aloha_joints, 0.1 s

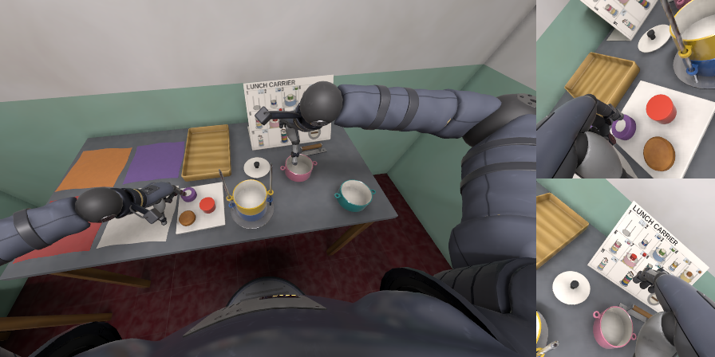R joints 91 46 -87 124 56 -84 79, 503 -129 282, 1 1 -100, 100 1 1, 96, tips 15 -30 113, 21 123 112, 4 124 114, -13 124 111, -29 120 90. L joints 66 76 -92 128 44 -43 42, 432 254 125, 0 1 -100, -90 45 0, 67, tips 15 10 123, 15 -100 125, 6 -44 74, -10 -40 66, -21 -39 60. Torso joints 735. Base. Head -9 54. Camera 121 -10 657, 58 -9 -81, -15 -99 0
[1.148, 1.329, -1.608, 2.228, 0.767, -0.757, 0.728, 0.69, 0.015, 0.010, 0.123, 0.015, -0.100, 0.125, 0.006, -0.044, 0.074, -0.010, -0.040, 0.066, -0.021, -0.039, 0.060, 1.587, 0.795, -1.523, 2.163, 0.969, -1.469, 1.378, 1.00, 0.015, -0.030, 0.113, 0.021, 0.123, 0.112, 0.004, 0.124, 0.114, -0.013, 0.124, 0.111, -0.029, 0.120, 0.090, 0.735, 0.000, 0.000, 0.000, -0.150, 0.950]

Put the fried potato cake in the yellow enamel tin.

[1.091, 1.283, -1.602, 2.240, 0.591, -0.851, 0.909, 0.62, 0.015, 0.003, 0.125, 0.015, -0.100, 0.126, 0.006, -0.044, 0.074, -0.010, -0.040, 0.066, -0.021, -0.039, 0.060, 1.520, 0.853, -1.550, 2.093, 0.904, -1.360, 1.293, 1.00, 0.015, -0.030, 0.113, 0.021, 0.123, 0.112, 0.004, 0.123, 0.114, -0.013, 0.124, 0.111, -0.029, 0.119, 0.090, 0.735, 0.000, 0.000, 0.000, -0.150, 0.947]
